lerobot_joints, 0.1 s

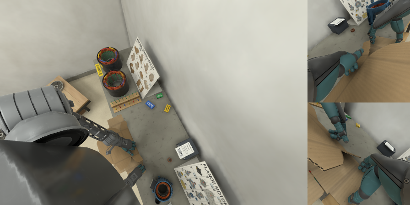R joints -22 2 -68 49 -82 -49 117, 25 19 17, 1 -1 -100, 99 16 1, 80, tips 15 -1 124, 21 94 125, 4 94 125, -12 95 122. L joints -25 38 -53 79 -26 -8 53, 46 193 31, -25 -2 -97, -78 60 18, 0, tips 65 -96 80, 22 -72 101, 5 -75 107, -13 -69 101. Torso joints 742. Base. Head 55 69. Camera 192 46 1061, 21 30 -93, 82 -57 0
{"right_j1.pos": -21.5, "right_j2.pos": 1.8, "right_j3.pos": -67.7, "right_j4.pos": 48.7, "right_j5.pos": -81.7, "right_j6.pos": -48.9, "right_j7.pos": 117.5, "right_grip.pos": 83, "right_thumb_x.pos": 15.1, "right_thumb_y.pos": -1.0, "right_thumb_z.pos": 124.2, "right_index_x.pos": 21.3, "right_index_y.pos": 94.1, "right_index_z.pos": 124.9, "right_middle_x.pos": 4.2, "right_middle_y.pos": 94.1, "right_middle_z.pos": 125.0, "right_ring_x.pos": -12.5, "right_ring_y.pos": 95.3, "right_ring_z.pos": 121.6, "left_j1.pos": -25.2, "left_j2.pos": 37.9, "left_j3.pos": -53.2, "left_j4.pos": 79.3, "left_j5.pos": -26.2, "left_j6.pos": -8.0, "left_j7.pos": 53.1, "left_grip.pos": 0, "left_thumb_x.pos": 64.5, "left_thumb_y.pos": -95.8, "left_thumb_z.pos": 80.3, "left_index_x.pos": 22.5, "left_index_y.pos": -72.0, "left_index_z.pos": 101.2, "left_middle_x.pos": 4.8, "left_middle_y.pos": -75.3, "left_middle_z.pos": 107.5, "left_ring_x.pos": -13.1, "left_ring_y.pos": -69.5, "left_ring_z.pos": 101.1, "t1.pos": 742.2, "forward.pos": 0.0, "left.pos": 0.0, "turn_left.pos": 0.0, "pan.pos": 54.9, "tilt.pos": 68.7}

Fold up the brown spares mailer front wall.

{"right_j1.pos": -21.6, "right_j2.pos": 1.9, "right_j3.pos": -67.6, "right_j4.pos": 48.9, "right_j5.pos": -81.6, "right_j6.pos": -48.8, "right_j7.pos": 117.3, "right_grip.pos": 84, "right_thumb_x.pos": 15.2, "right_thumb_y.pos": -0.5, "right_thumb_z.pos": 124.2, "right_index_x.pos": 21.4, "right_index_y.pos": 94.3, "right_index_z.pos": 124.9, "right_middle_x.pos": 3.2, "right_middle_y.pos": 96.0, "right_middle_z.pos": 125.0, "right_ring_x.pos": -12.5, "right_ring_y.pos": 95.1, "right_ring_z.pos": 121.6, "left_j1.pos": -24.7, "left_j2.pos": 37.6, "left_j3.pos": -54.2, "left_j4.pos": 78.4, "left_j5.pos": -25.8, "left_j6.pos": -8.2, "left_j7.pos": 53.1, "left_grip.pos": 0, "left_thumb_x.pos": 64.3, "left_thumb_y.pos": -95.3, "left_thumb_z.pos": 79.8, "left_index_x.pos": 22.5, "left_index_y.pos": -72.4, "left_index_z.pos": 101.6, "left_middle_x.pos": 4.8, "left_middle_y.pos": -80.8, "left_middle_z.pos": 112.6, "left_ring_x.pos": -13.1, "left_ring_y.pos": -69.6, "left_ring_z.pos": 101.0, "t1.pos": 741.6, "forward.pos": 0.0, "left.pos": -0.1, "turn_left.pos": 0.0, "pan.pos": 54.9, "tilt.pos": 68.7}
